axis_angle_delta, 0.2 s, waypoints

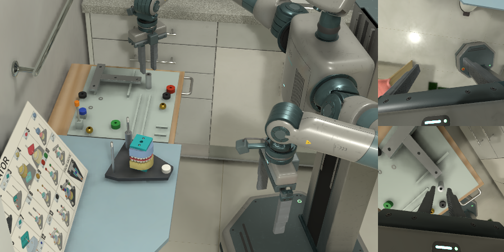R 527 -371 75, 0 0 -100, -91 -41 0, 34. L 355 486 255, 0 0 -100, 0 -100 0, 128. Base. Camera 758 1380 1319, -16 -74 -65, -98 19 3

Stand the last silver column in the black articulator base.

right position: 0.0 -0.1 -0.3; rotation: -0.89 -0.15 -0.43 0.2
left position: 0.0 0.0 0.0; rotation: 0.20 -0.98 -0.05 0.1
base: 0.0 0.0 0.0
